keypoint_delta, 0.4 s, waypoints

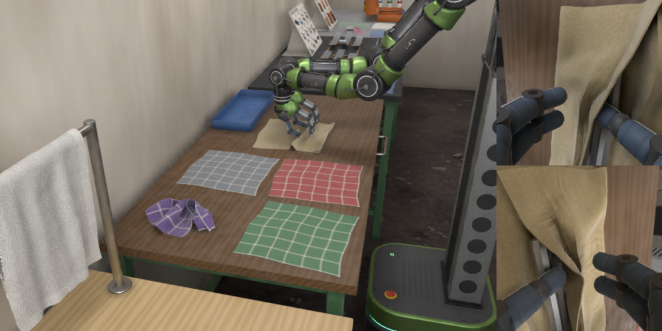R 229 703 1772, 64 74 -19, 71 -67 -21, 23, tips 0 -20 145, 12 20 146, -12 20 146. L 200 703 1675, 64 75 -19, -72 67 21, 23, tips 0 21 146, 12 -19 146, -12 -20 147. Base. Camera 1585, -1 45 89, 100 3 0

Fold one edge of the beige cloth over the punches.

R499499500495504502502499500t500497500i500501500m500502500 L499498501496505500502499498t500502499i500497500m500500500 B500500500
